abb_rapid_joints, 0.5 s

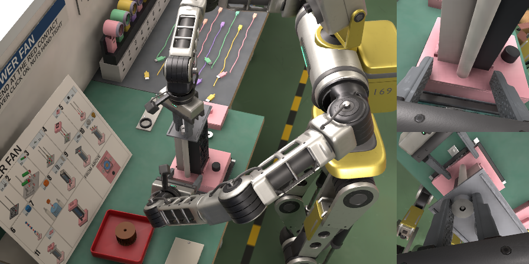R joints 100 5 -95 84 -80 87 35, 420 50 241, 0 0 -100, 68 -73 0, 25. L joints 73 29 -119 61 -8 66 -124, 426 63 60, -35 -85 -41, -92 38 0, 73. Torso joints 462. Base. Camera 412 1163 1459, -2 -67 -74, -100 7 -4
T_ROB_R: MoveAbsJ [99.6,4.7,-95.4,83.8,-79.7,86.7,35.3], vmax, fine, tool0;
T_ROB_R: g_MoveTo 24.6;
T_ROB_L: MoveAbsJ [72.8,28.7,-118.7,61.0,-7.8,65.8,-124.4], vmax, fine, tool0;
T_ROB_L: g_MoveTo 72.5;
Set_torso [461.9];
Set_base [0.0,0.0,0.0];

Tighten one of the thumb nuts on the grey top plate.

T_ROB_R: MoveAbsJ [101.9,4.5,-98.4,84.0,-77.6,83.8,98.4], vmax, fine, tool0;
T_ROB_R: g_MoveTo 0.5;
T_ROB_L: MoveAbsJ [72.6,28.6,-119.1,60.8,-8.3,65.1,-124.5], vmax, fine, tool0;
